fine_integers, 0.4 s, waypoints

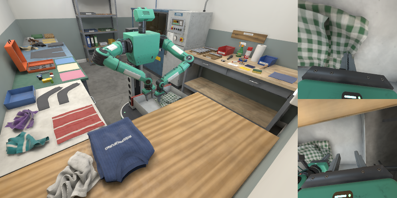R 509 -216 869, -4 17 -98, 0 -99 -17, 46. L 421 -27 717, 0 1 -100, 0 -100 -1, 2. Base. Camera 1293 -809 1555, -66 49 -58, 58 81 3
50905,-21607,86888,-29714,20,579,4623,42133,-2730,71713,-31354,30,33,198,0,0,0

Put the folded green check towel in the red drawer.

50892,-21609,86890,-29715,20,575,4623,40317,-2540,72483,-31351,12,49,0,1,-2,-1
